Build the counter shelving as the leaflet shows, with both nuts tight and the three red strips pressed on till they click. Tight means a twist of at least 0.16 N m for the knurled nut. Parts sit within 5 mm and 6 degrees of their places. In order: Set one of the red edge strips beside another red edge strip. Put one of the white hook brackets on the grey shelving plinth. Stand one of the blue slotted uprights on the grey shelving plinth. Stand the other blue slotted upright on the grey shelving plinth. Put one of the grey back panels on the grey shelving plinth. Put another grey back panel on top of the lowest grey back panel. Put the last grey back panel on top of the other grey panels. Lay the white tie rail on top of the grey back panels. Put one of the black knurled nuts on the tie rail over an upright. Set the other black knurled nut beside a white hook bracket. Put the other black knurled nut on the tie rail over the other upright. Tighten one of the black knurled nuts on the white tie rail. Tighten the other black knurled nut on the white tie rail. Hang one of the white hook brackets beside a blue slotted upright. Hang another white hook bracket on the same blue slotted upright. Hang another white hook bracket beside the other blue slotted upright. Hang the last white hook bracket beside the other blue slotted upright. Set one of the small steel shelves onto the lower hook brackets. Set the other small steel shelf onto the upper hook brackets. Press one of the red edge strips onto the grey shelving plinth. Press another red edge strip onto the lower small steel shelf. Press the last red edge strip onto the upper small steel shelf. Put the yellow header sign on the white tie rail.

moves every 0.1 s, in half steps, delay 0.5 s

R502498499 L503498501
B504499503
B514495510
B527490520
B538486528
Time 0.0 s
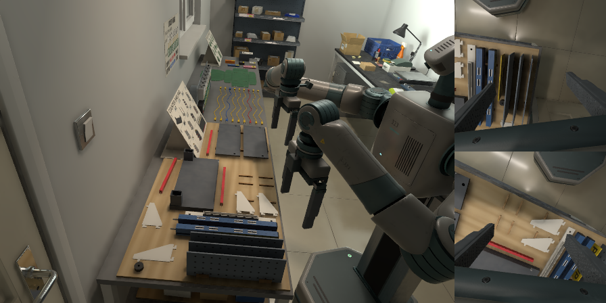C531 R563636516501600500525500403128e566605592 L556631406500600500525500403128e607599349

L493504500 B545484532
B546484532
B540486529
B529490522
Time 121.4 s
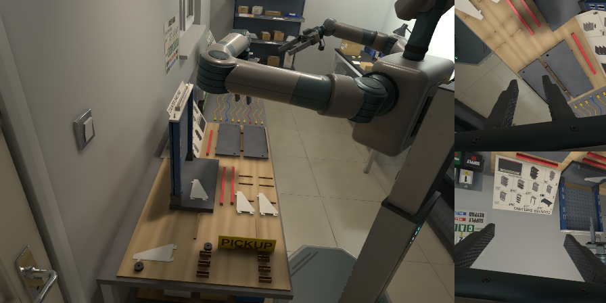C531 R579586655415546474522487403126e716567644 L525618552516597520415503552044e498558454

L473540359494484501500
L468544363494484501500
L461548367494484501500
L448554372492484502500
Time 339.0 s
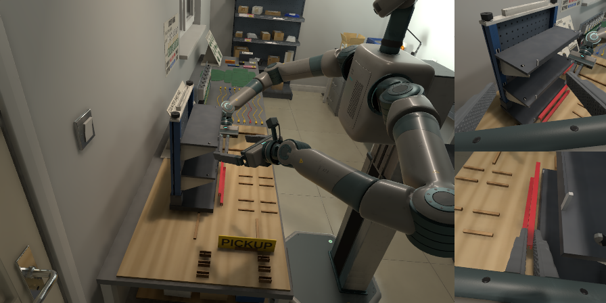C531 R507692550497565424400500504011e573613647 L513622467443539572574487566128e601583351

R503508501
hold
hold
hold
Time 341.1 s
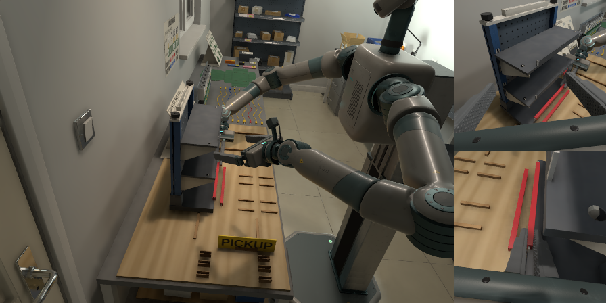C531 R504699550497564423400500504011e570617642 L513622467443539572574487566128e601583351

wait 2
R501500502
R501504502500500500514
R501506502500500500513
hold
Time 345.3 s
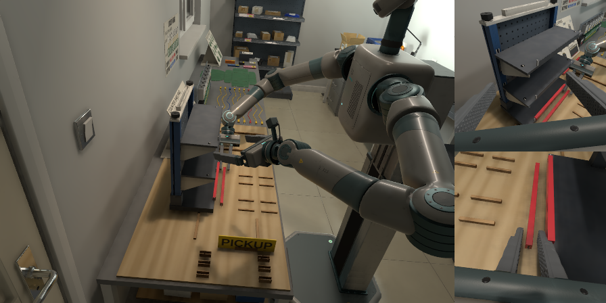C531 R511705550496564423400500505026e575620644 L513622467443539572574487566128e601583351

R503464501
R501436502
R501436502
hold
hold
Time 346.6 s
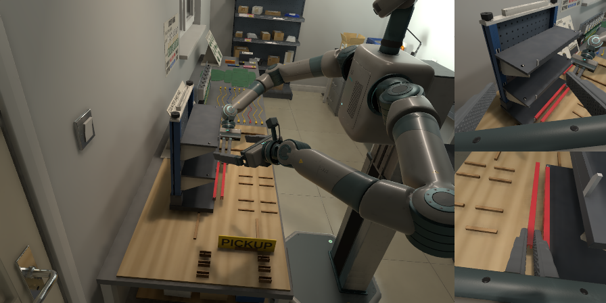C531 R511696550496564423400500505011e575614648 L513622467443539572574487566128e601583351

R500368500498498501500e501428525
R477370493
R463376489
R472410492
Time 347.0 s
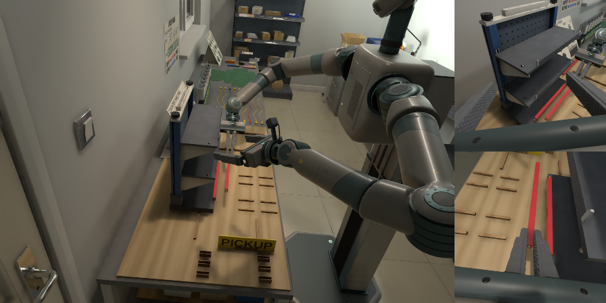C531 R517684551496565424400499505011e577608653 L513622467443539572574487566128e601583351

R485450495
R496480498
R500494500
hold
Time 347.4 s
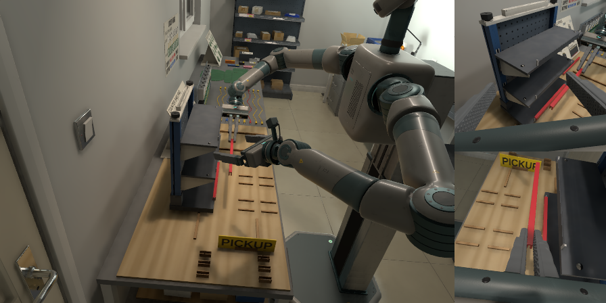C531 R516663551496564424400498504011e579596658 L513622467443539572574487566128e601583351

hold
R482500501
R462500502
R447504504
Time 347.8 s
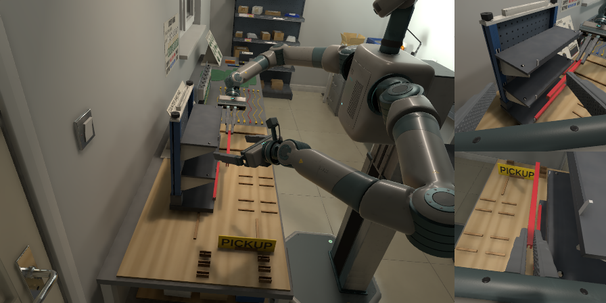C531 R513655550496564424400499504011e577591658 L513622467443539572574487566128e601583351

R447508504
R462512502501502502500
R480516502
R494520501
R501520502
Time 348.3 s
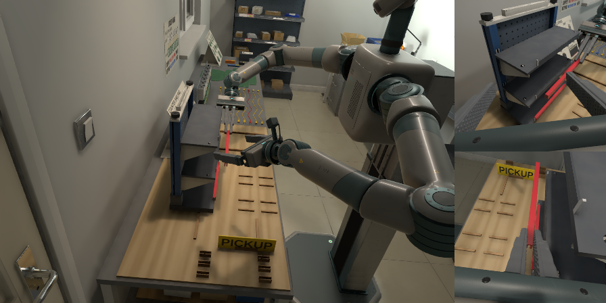C531 R511655550496564423400499504011e575591657 L513622467443539572574487566128e601583351

R503514501
hold
hold
hold
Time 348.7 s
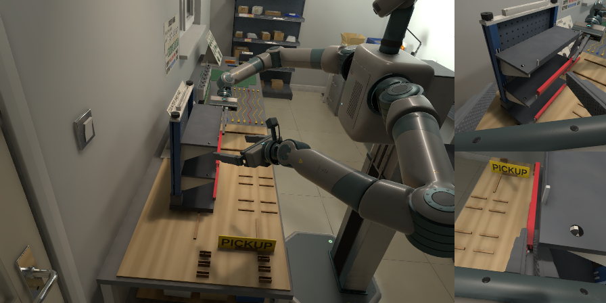C531 R504657551496564424400499504011e571593654 L513622467443539572574487566128e601583351

R503504501
R502508499
R502512499
R500512500
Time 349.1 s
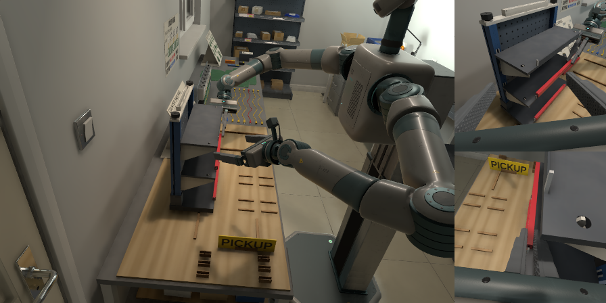C531 R503660551496565424400498504011e571595653 L513622467443539572574487566128e601583351

R501510502
R502508503500500500500
hold
R501504502
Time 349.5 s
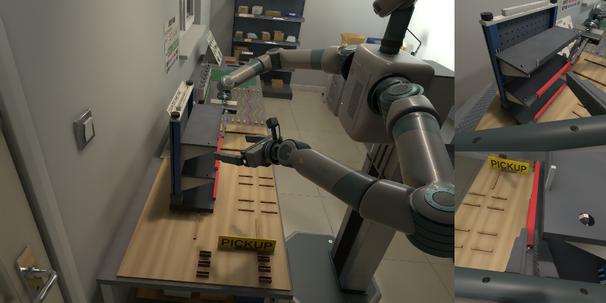C531 R503661551496565424400498504011e571595653 L513622467443539572574487566128e601583351

hold
hold
R501498502
R501492502
hold
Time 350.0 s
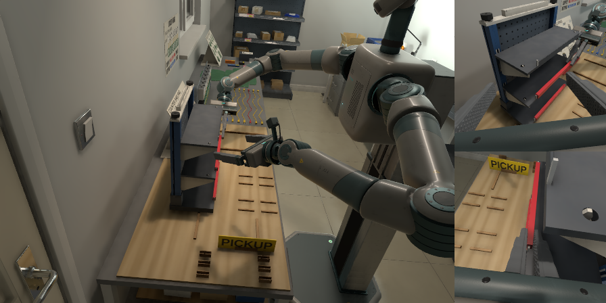C531 R503662551495564423400498504011e572597653 L513622467443539572574487566128e601583351

R501492502
hold
hold
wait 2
R500502500
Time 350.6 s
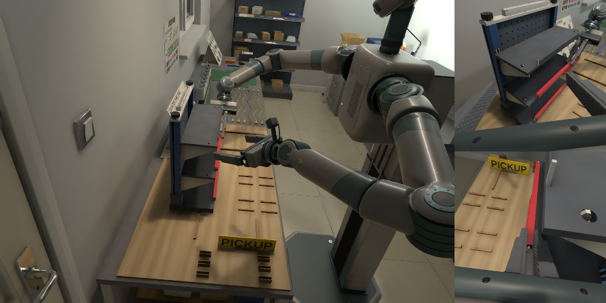C531 R503661551496564423400498504011e572596653 L513622467443539572574487566128e601583351

R500508500498500501515e494502494
R500510500498500501513e494502494
Re494504494
hold
R504494500
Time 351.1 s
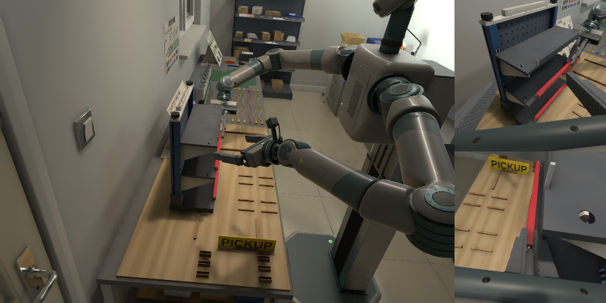C531 R503661551496564424400499504011e571596653 L513622467443539572574487566128e602583351

R512470500
R523446500
R549446501
R572464499
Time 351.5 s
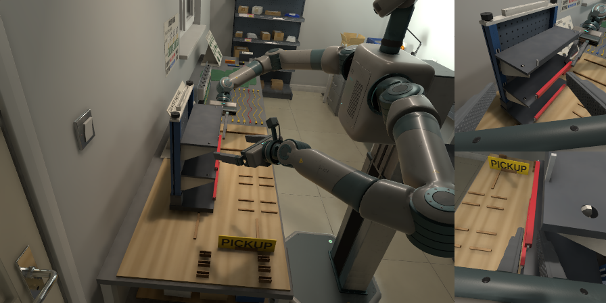C531 R503662551496564423400498504024e571596652 L513622467443539572574487566128e601583351

R566484500
R541492498
hold
hold
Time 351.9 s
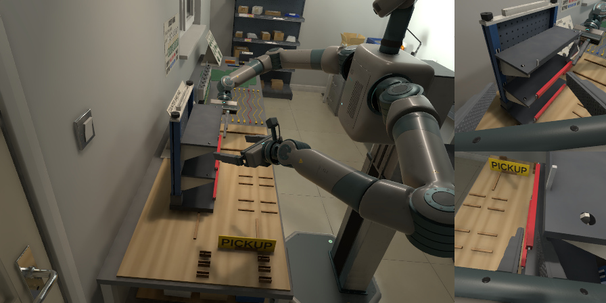C531 R504661551496564423400498504024e572594654 L513622467443539572574487566128e601583351

hold
hold
R492486540500500500507
R483478580503500501510e524482520
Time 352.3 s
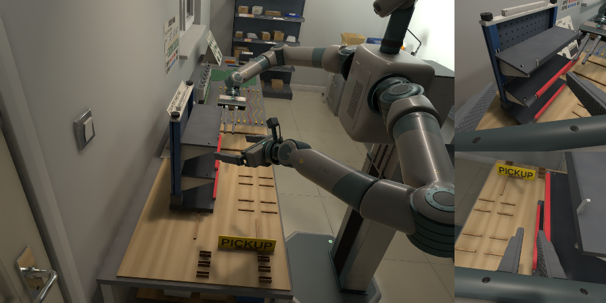C531 R513655551495564423400498505024e577591659 L513622467443539572574487566128e602583351

R473484617509500499500
R470500628518500499500
R471526630527500498500
R470544628534500498500
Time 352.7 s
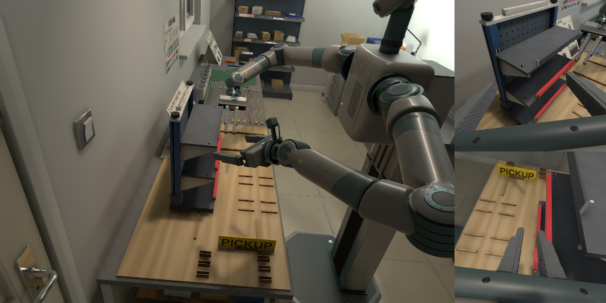C531 R514655550496564423400498504024e577591659 L513622467443539572574487566128e601583351

R472558627538500498500
R472564627541500498500e484480493
R472566627543502497500
R472564627543502497500
